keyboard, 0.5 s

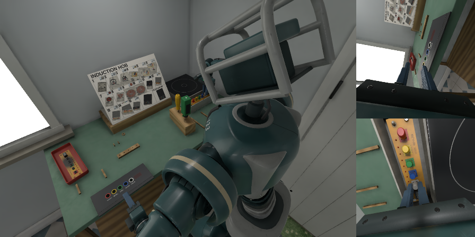R 169 680 1024, -1 100 0, -63 -1 77, 13. L -219 681 297, -63 14 76, 9 99 -11, 30. Base. Camera 1488, -2 67 75, 100 3 0

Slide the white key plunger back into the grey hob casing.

R> r12 z13 L> a5 f38 w9 i4 j3
